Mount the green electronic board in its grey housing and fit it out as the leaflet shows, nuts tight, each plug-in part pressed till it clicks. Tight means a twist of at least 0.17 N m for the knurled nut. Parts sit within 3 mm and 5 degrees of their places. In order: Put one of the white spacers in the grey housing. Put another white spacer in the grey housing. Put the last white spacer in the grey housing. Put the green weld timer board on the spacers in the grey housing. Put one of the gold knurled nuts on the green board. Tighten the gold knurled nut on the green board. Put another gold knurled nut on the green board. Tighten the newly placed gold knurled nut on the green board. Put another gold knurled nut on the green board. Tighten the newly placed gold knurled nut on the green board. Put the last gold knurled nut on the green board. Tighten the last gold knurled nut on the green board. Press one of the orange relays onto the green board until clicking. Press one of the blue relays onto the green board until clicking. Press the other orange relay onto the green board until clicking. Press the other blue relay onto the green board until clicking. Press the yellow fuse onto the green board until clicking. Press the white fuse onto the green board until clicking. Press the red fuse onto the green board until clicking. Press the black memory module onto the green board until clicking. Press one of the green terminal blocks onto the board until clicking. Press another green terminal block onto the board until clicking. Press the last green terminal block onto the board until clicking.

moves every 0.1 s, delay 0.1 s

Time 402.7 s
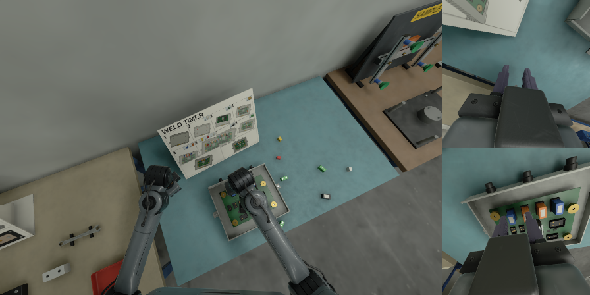C568 R517700280500600500595500532040e563651202 L450697283500600500565500424032e432649194

R518500520500513500500
R523500525500516500500
R525500528500517500500
R525500528500518500500
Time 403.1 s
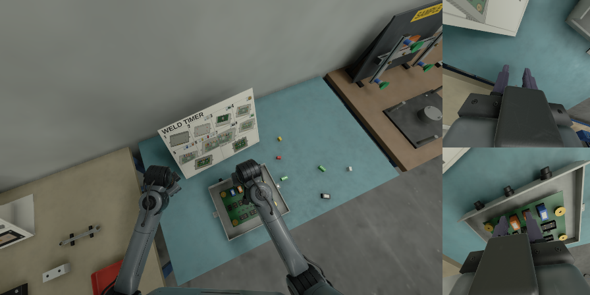C568 R525700289500600500599500514040e561651206 L450697283500600500565500424032e432649194

R525499528500518499500
R525500528500518499500
R526500528500518500500
R525500527500517500500
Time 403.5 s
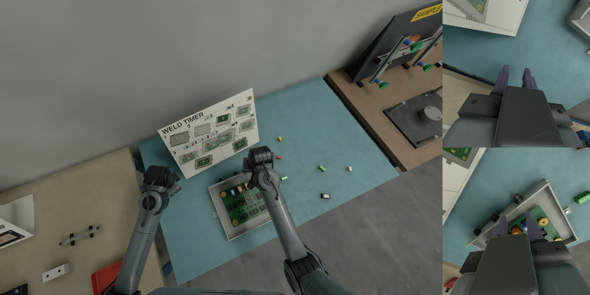C568 R536700301500600500599500486040e560651215 L450697283500600500565500424032e432649194

R525500527501517500500
R525499528501518500500
R525499528500518499500
R525500529500518499500
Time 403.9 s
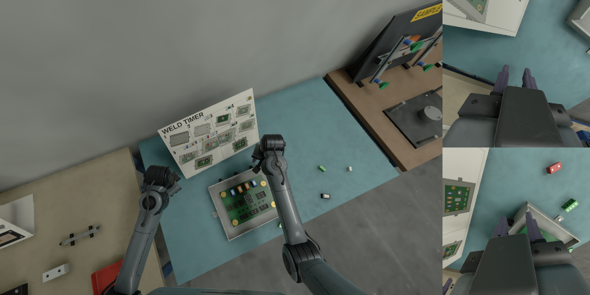C568 R546700312499600500593501463040e560649224 L450697283500600500565500424032e432649194

R526500528500518500500
R525500527500517500500
R525500527501517500500
R526500528501518499500
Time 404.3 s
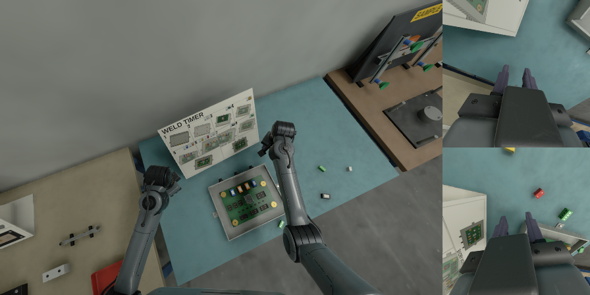C568 R558700326500600499577500436040e561645236 L450697283500600500565500424032e432649194

R525501528500518499500
R525503528500518500500
R525506527501517500500
R524509525501516499500
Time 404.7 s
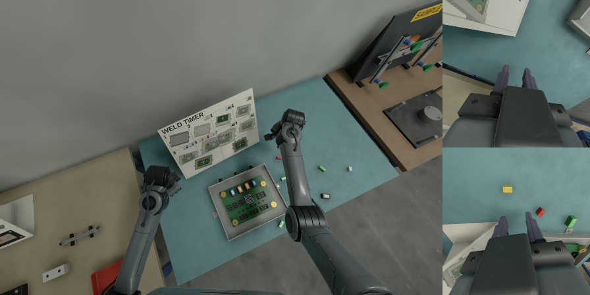C568 R570701338500600499556500417040e562639250 L450697283500600500565500424032e432649194

R517513519500512500500
R509514511500507500500
R503509504
hold
